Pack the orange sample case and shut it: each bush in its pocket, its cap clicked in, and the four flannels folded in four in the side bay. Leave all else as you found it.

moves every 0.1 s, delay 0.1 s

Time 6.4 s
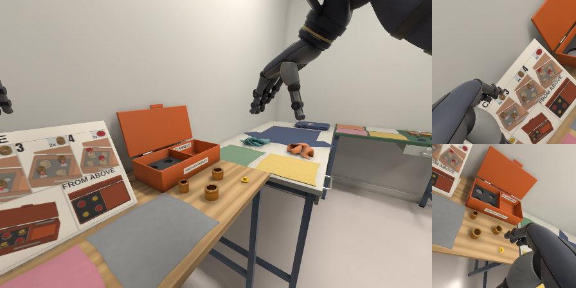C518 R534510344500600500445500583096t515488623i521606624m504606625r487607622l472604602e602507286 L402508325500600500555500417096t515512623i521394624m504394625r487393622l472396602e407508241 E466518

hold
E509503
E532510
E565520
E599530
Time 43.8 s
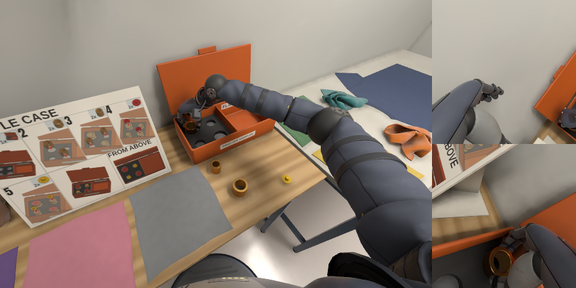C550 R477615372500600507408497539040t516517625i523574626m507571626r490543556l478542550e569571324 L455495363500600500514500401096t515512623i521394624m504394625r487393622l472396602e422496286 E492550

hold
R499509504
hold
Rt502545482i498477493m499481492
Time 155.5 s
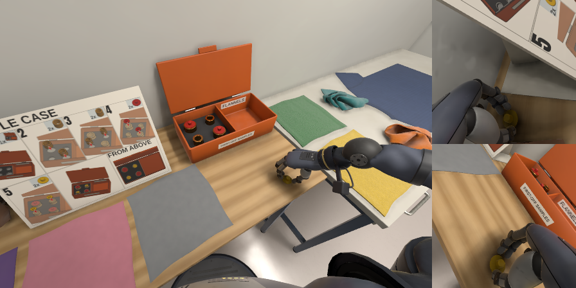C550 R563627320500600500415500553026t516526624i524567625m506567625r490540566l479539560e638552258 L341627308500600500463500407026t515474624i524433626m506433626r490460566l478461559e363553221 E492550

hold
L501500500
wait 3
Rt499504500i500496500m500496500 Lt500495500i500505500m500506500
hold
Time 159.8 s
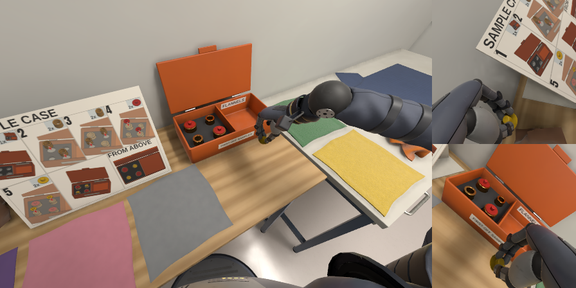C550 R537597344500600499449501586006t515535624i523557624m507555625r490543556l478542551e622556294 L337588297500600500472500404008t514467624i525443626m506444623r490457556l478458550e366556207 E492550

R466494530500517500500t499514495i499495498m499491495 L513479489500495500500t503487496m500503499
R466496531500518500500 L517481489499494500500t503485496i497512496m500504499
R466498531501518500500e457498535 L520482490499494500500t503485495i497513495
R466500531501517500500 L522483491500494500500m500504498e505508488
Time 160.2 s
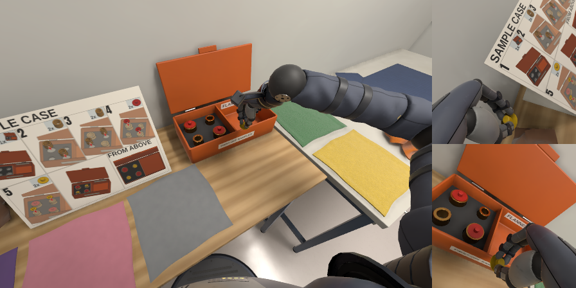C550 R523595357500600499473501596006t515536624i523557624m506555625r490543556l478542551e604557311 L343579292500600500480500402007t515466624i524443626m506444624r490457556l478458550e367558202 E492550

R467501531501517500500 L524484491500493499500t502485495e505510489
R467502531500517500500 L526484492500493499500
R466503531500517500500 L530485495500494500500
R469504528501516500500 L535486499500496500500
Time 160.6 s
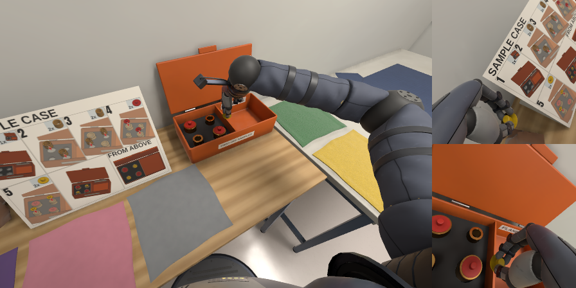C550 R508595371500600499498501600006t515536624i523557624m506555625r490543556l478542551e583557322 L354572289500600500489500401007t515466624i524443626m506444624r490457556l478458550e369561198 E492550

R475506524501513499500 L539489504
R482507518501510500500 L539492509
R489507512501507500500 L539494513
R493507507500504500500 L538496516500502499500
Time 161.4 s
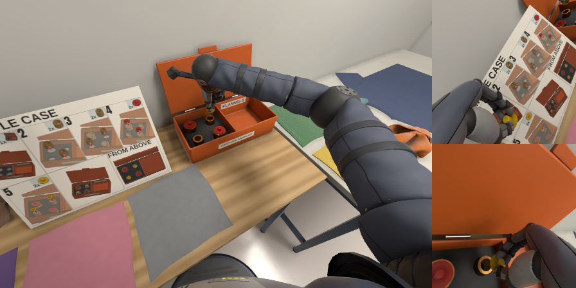C550 R496601381500600500518500598006t515536624i523557624m506556625r490543556l478542551e567559325 L385567299499600500488500401005t515465624i524447625m506443624r490457556l478458550e366555207 E492550

R499507501 L536500519500504500500
R499507501500501500500 L535500518500503499500
R499507501 L533500518500503499500
R499506501 L529500515500503500500
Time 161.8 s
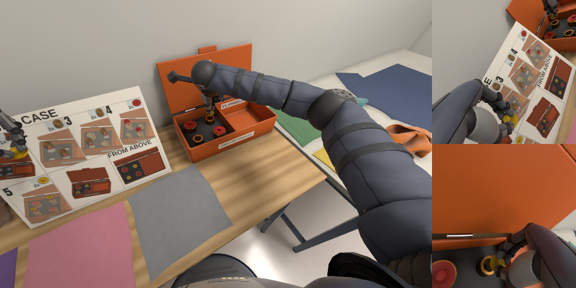C550 R496604382500600500520500598006t515536624i523557624m506556625r490543556l478542551e566561325 L400567306500600500483500402005t515466624i524447625m506444624r490457556l478458550e363550218 E492550

R499504501 L523500512501503500500
R500502501 L515500507
R500501500 L506500503
hold
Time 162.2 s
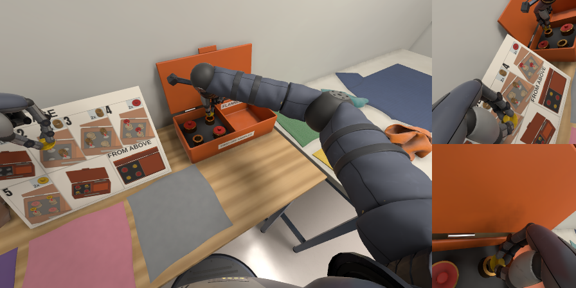C550 R496606382500600500520500598006t515536624i523557624m506556625r490543556l478542551e565561325 L409567311500600500479500402005t515466624i524447625m506444624r490457556l478458550e363548224 E492550

Lt502489497i498506498
hold
R501501500e499497501
R501504500e501499500
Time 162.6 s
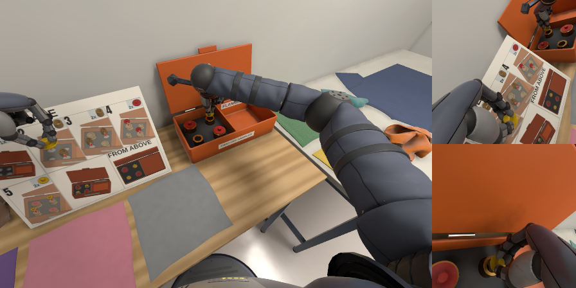C550 R496606382500600500520500598006t515536624i523557624m506556625r490543556l478542551e565561325 L409567311500600500479500402005t515465624i524447626m506444624r490457556l478458550e363548224 E492550

R501505500e500501500
R500506500
R500505501
R500505500
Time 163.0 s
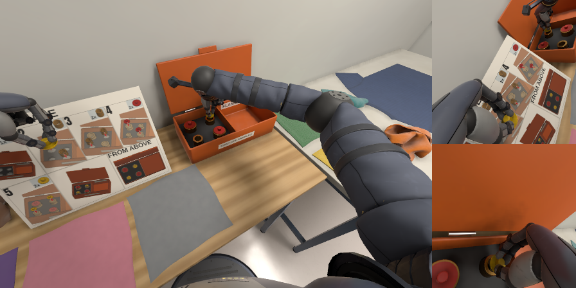C550 R496608382500600500520500598006t515536624i523557624m506556625r490543556l478542551e565562325 L409567311500600500479500402005t515465624i524447626m506444624r490457556l478458550e363548224 E492550

R500504500
R500503500
R500503500
R500503500
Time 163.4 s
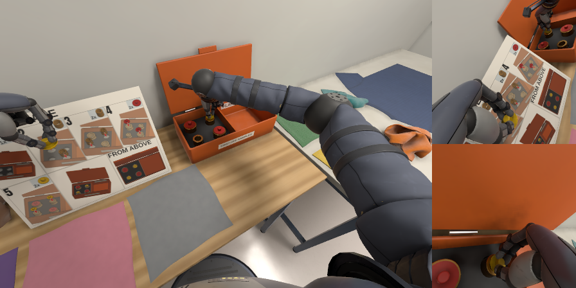C550 R496610383500600500520500598006t515536624i523557624m506556625r490543556l478542551e565563325 L409568311500600500479500402005t515465624i524447626m506444624r490457556l478458550e363548224 E492550

R500503500
R500503500
R500503500 Lt500490497i499506498m499506497
Rt498513495i500496499
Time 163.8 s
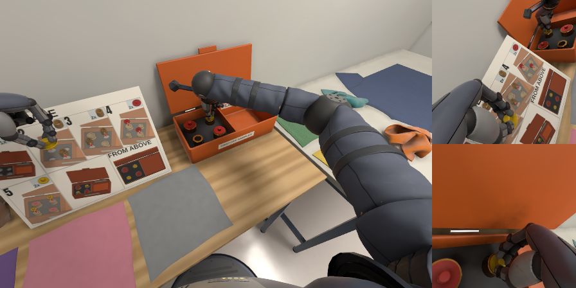C550 R496611383500600500520500598006t515535624i523557624m506555625r490543556l478542551e565563325 L409568311500600500479500402005t515465624i524447626m506444624r490457556l478458550e363548224 E492550

hold
hold
R501503500
R501505500
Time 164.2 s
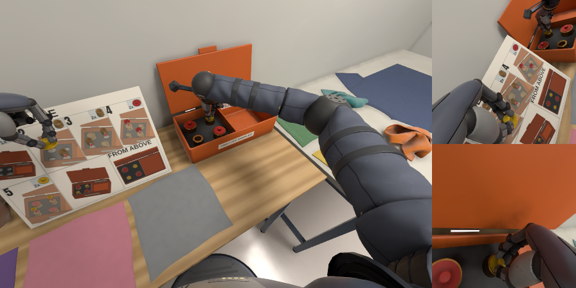C550 R496611383500600500520500598006t515535624i524556624m506556625r490543556l478542551e565563325 L409568311500600500479500402005t514465624i524447626m506444624r490457556l478458550e363548224 E492550

R501506500
R501508500
R501510500
R501512500
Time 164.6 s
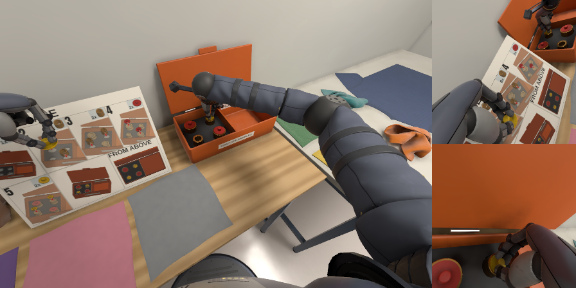C550 R496612383500600501520499598006t515535624i524556624m506555624r490543556l478542551e565564326 L409567311500600501479500402005t514465624i524447626m506444624r490457556l478458550e363548225 E492550

R501513500
R500514500t502515495i499496498m500492497
hold
L500501503499500500500
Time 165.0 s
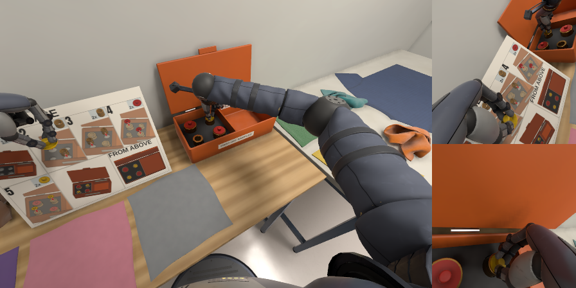C550 R495612384500600501520499598006t515535623i524556624m506556625r490543556l478542551e565564326 L409567311500600501479501402005t514465624i524447626m506444624r490457556l478458550e363548225 E492550

R500515501
hold
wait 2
R500512500 Li499504499
R500510500
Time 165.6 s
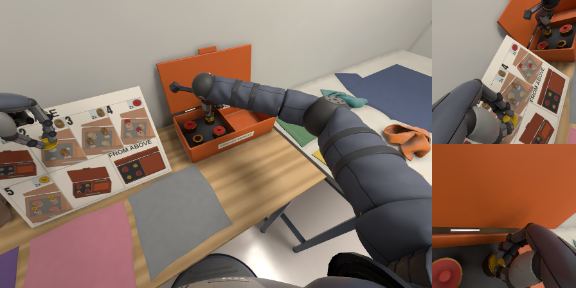C550 R495612384500600501520499598006t515535624i524556624m506555625r490543556l478542551e565564326 L409567311500600500479500402005t514465624i524447626m506444624r490457556l478458550e363548226 E492550

R500508500
R500506500 L500500502
R500504500
R500501500
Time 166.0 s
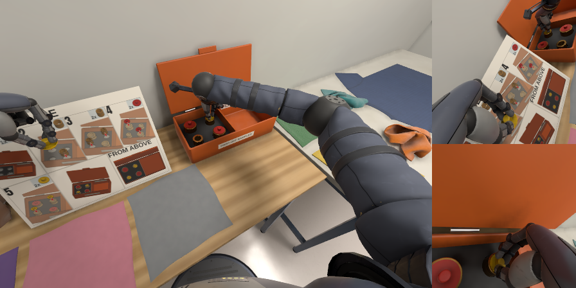C550 R496612383500600501520499598006t515536623i524557624m507556625r490543556l478542551e565564325 L409567311500600500479500402005t515465624i524447626m506444624r490457556l478458550e363548225 E492550

R500499500
R500498500
R500497500
hold
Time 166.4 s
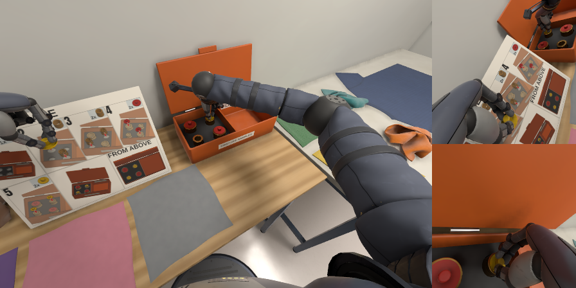C550 R496611382500600500520500598005t516536623i524557624m507556625r490543556l478542551e565564325 L409567311500600500479500402005t515465624i524447626m506444624r490457556l478458550e363547224 E492550

hold
hold
hold
R500498500
R500497500
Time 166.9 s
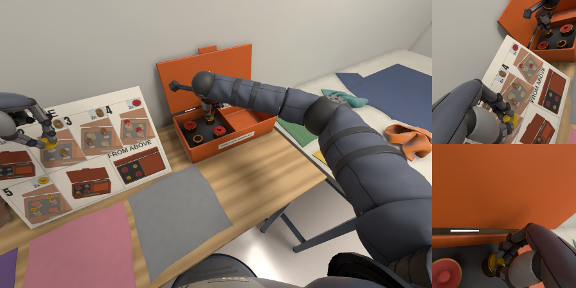C550 R496611383500600500520500598005t516536623i524557624m507556625r490543556l478542551e565564325 L409567311500600500479500402005t515465624i524447626m506444624r490457556l478458550e363547224 E492550

Rt500513495m499491495
hold
hold
hold
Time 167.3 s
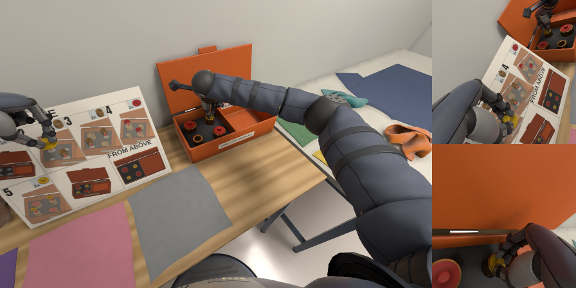C550 R496610383500600500520500598005t516536623i524557624m506556625r490543556l478542551e565563325 L409567311500600500479500402005t515465624i524447626m506444624r490457556l478458550e363548224 E492550

R500500499
R500501499
R500502500
R501502500
hold
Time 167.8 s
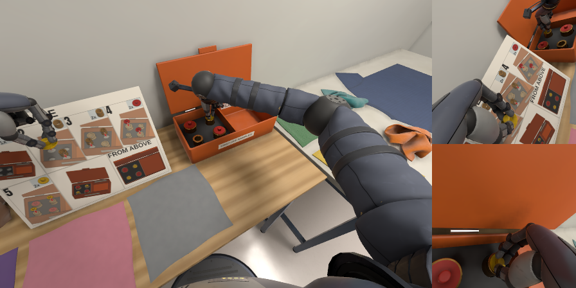C550 R496611383500600500520500598005t516536623i524557624m506556625r490543556l478542551e565564325 L409567311500600500479500402005t515465624i524447626m506444624r490457556l478458550e363548224 E492550

hold
Rt499511497i499496499m499492497
R500500500
Rt499508497i499497499m500494497
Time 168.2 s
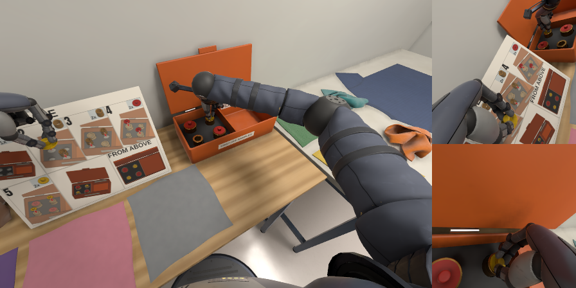C550 R496611383500600500520500598005t516536624i524557624m506555625r490543556l478542551e565564325 L409567311500600500479500402005t515465624i524447626m506444624r490457556l478458550e363548224 E492550

Rt500503499i500499500m500498499
Rt500500499i500501500m500501500
Rt500498500i500502500m500503500
Rt500497500i500504500m500504500
Rt500496500i500505500m500505500
Rt500494500i500508500m500510500r500498504l501498503
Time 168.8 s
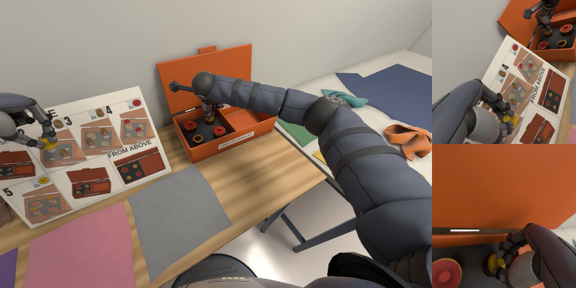C550 R496611383500600500520500598012t516533624i524560625m506559625r490543556l478542551e565564325 L409567311500600500479500402005t515465624i524447626m506444624r490457556l478458550e363548225 E492550

Ri500506500m500508500l500499503 Lm500507496
Rt499496501i500504501r500498507l500499504
Rr500500504l500499502
Rr500500503l501498504
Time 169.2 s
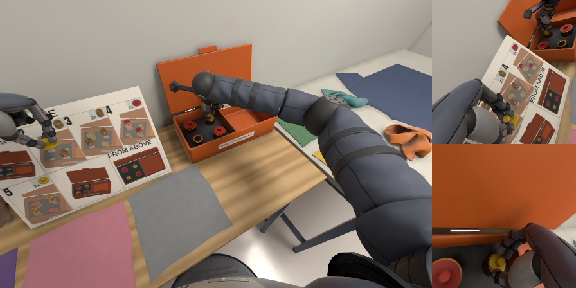C550 R496611383500600500520500598025t515527624i524567625m506567625r490541561l478541555e565564325 L409567311500600500479500402005t515465624i524447626m506444624r490457556l478458550e363548224 E492550

Rr500500502
Rr500500502l501499503
Rr500500502l500500502
Rr500500502
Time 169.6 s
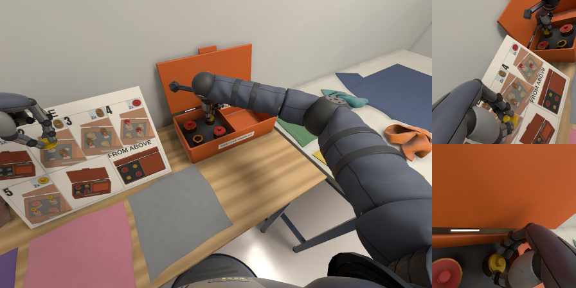C550 R496611383500600500520500598026t515526625i524567625m506567625r490541565l479539559e565564325 L409567311500600500479500402005t515465624i524447626m506444624r490457556l478458550e363548224 E492550

R500498500
R500493500r500499501
R500486500e499490502 L501500500
R500481500e500487502 L502500501
R501479499 L503499501
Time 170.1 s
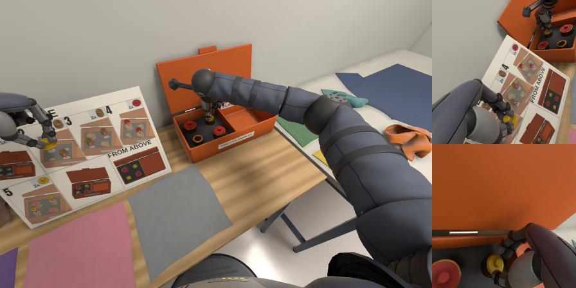C550 R496607383500600500520500598026t515526625i524567625m506567625r490540566l479539559e565560325 L409567311500600500479500402005t515465624i524447626m506444624r490457556l478458550e363547225 E492550

R504478497500498500500 L505499503
R509480494500496500500 L509500505500499500500
R516485489499492500500 L516500508e501491513
R522490484499488500500 L522500511500498500500
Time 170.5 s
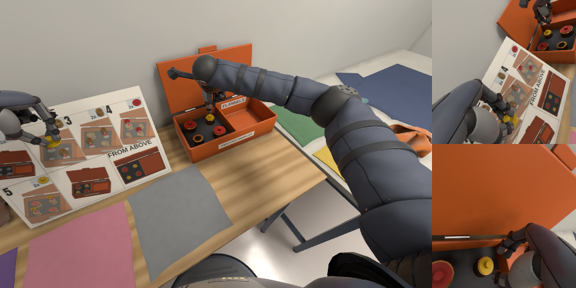C550 R498599381500600501516499599026t515526625i524567625m506567625r490540566l479539559e571557325 L412567313500600500480500402005t515465624i524447626m506444624r490457556l478458550e363545229 E492550

R528493480500485500500 L526499513501497500500
R531494478500484500500 L529500514500497500500
R531493477500483500500 L530500515500498500500
R530493477499483500500 L530501516500498500500
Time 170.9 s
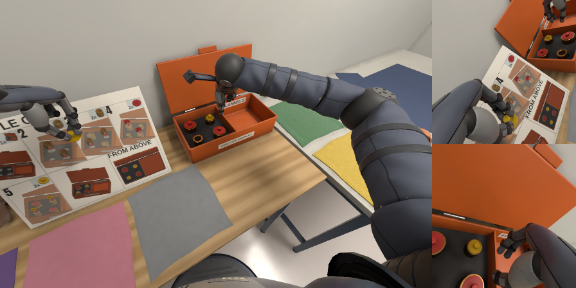C550 R510596372500600501494499600026t515526625i524567625m506567625r490540566l479539559e590557319 L423567319500600500484500401005t515465624i524447626m506444624r490457556l478458550e364540241 E492550

R529494477499483500500 L531503517501497500500
R528495478499483500500e540496476 L533505518e514484537
R526497479499483500500e536495476 L536507520500498500500
R524498479500484500500 L538509521
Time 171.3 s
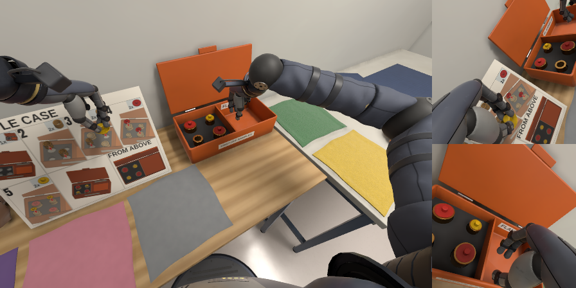C550 R522593363500600500469500595026t515526625i524567625m506567625r490540566l479539559e607556310 L437569326500600500487500401005t515465624i524447626m506444624r490457556l478458550e370534257 E492550

R520500481500486500500 L538513521
R516501483499487500500 L537514521
R515502484499487500500 L536515521
R515502484500487501500 L536515521e526496536
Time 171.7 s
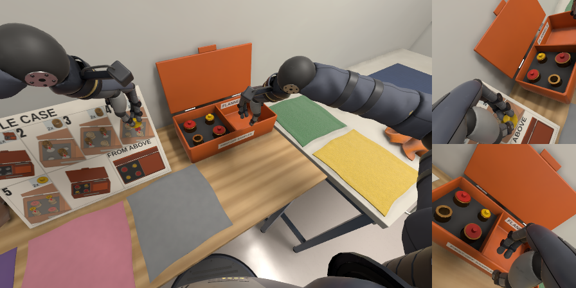C550 R530593355500600500450500587026t515526625i524567625m506567625r490540566l479539559e617555300 L453574335500600499488499401005t515465624i524447626m506444624r490457556l478458550e379531274 E492550

R515502484500487501500 L537515520t501489496e529497535
R515502483499487500500 L538515520e530499533
R515503483499487500500 L537516520t501487496i498505498m500508496
R514503484500487500500 L534517520t501485495i498506497
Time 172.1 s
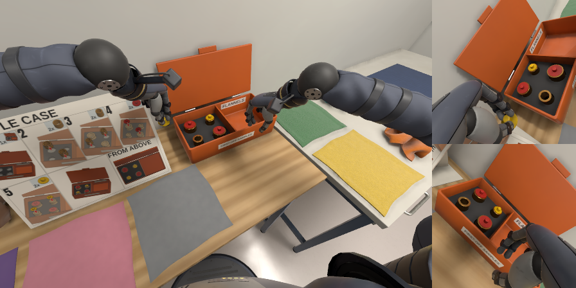C550 R536594348500600500434500575026t515526625i524567625m506567625r490540566l479539559e624555291 L468581344500600499488499401005t515465624i524447626m506444624r490457556l478458550e392532289 E492550

R513503484500488500500 L528520516m499509495
R512504484500488500500 L522523513
R512504484500488500500 L517527511
R511505484499488500500 L513529509t501490497i499503499m500507497
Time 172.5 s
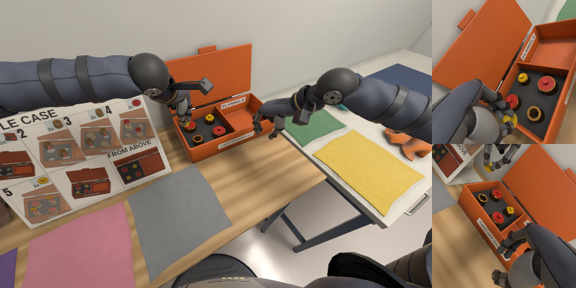C550 R542596341500600501422499562026t515526625i524567625m506567625r490540566l479539559e629555283 L480590351500600499488499401004t514465624i524447625m505444623r490457556l478458550e402537297 E492550

R510505484499489500500 L510530507t501489497i499504499e511513509
R509505486500490500500 L509528507t501490497
R508504488500492500500 L507523505
R506504491500494500500 L505517504t500490497
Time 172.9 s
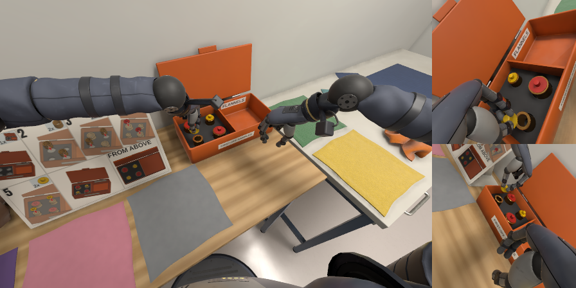C550 R546598335500600501413500549026t515526625i524567625m506567625r490540566l479539559e632555277 L484602354500600500488500401005t515465624i524447626m506444624r490457556l478458550e407542301 E492550

R503502495 L503509502
L501503500
hold
hold
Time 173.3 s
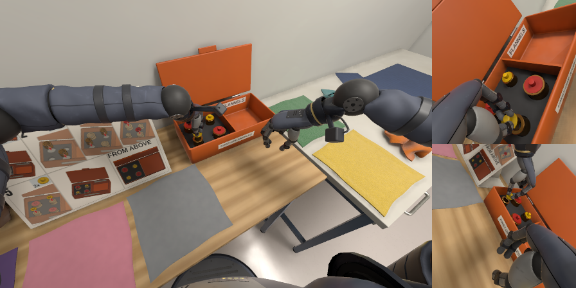C550 R547599333500600501411499546026t515526625i524567625m506567625r490540566l479539559e633555275 L486606355500600500488500401005t515465624i524447626m506444624r490457556l478458550e407544301 E492550

L499502500
L499505500
R500499500500499500500 L499507500
L499506500
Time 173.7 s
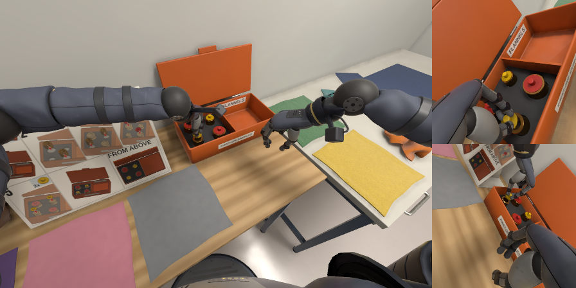C550 R547599333500600500411500546026t515526625i524567625m506567625r490540566l479539559e633555275 L485607355500600500488500401005t515465624i524447626m506444624r490457556l478458550e407545302 E492550

R500500500 L499505499
L500503499
L500503500
L500503500
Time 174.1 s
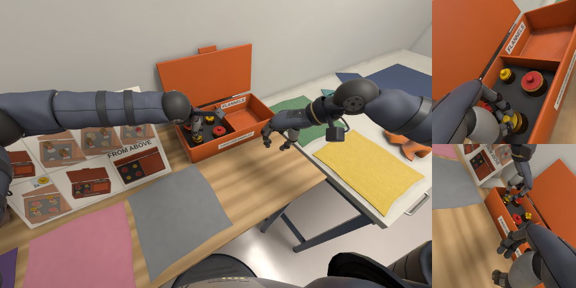C550 R547599333500600500411500545026t515526625i524567625m506567625r490540566l479539559e633555275 L485609355500600500488500401005t515465624i524447626m506444624r490457556l478458550e407546302 E492550

L500503500
L500503500
L500504500
L499505500t500488496m500508496
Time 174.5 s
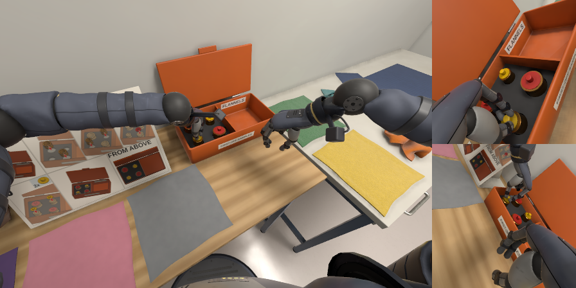C550 R547599333500600501411499545026t515526625i524567625m506567625r490540566l479539559e633555276 L485610355500600500488500401005t515466624i524447626m506444624r490457556l478458550e407547302 E492550

Lt501486495i499505498
L499505500t501484495i499506498m499509495
Lm499509495
hold
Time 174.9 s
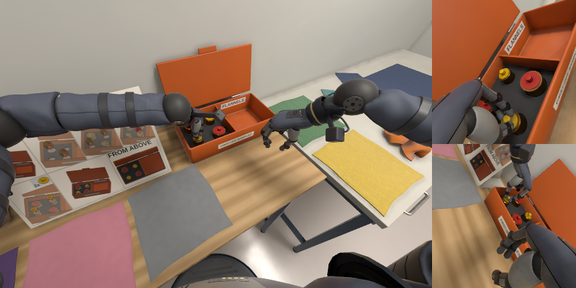C550 R547599333500600501411499545026t515526625i524567625m506567625r490540566l479539559e633555276 L485610355500600500488500401004t515465624i524447626m506444623r490457556l478458550e407547302 E492550

Li498505498
L498503500
L498501500
L498499500500500499500
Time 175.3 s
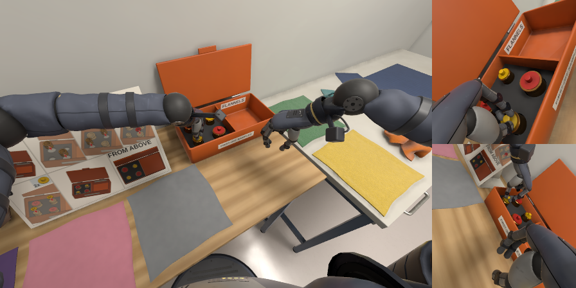C550 R547599333500600500411499545026t515526625i524567625m506567625r490540566l479539559e633555276 L485610355500600500488500401004t514465624i524447626m505444623r490457556l478458550e407547302 E492550

L498498500500500497500
L498498501499500494500
L498499500499500492500t500491497i499504499m500507497e489503494
L498499500499500491500
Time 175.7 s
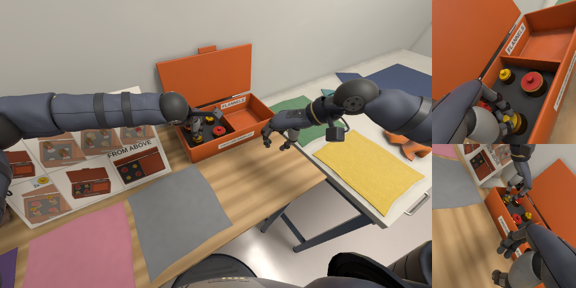C550 R547599333500600500411500545026t515526625i524567625m506567625r490540566l479539559e633555275 L485609355506600499488500401004t515465624i524447626m505444624r490457556l478458550e404548300 E492550

L498499500500500491500
Lt500490497
L500500500500500498500
hold
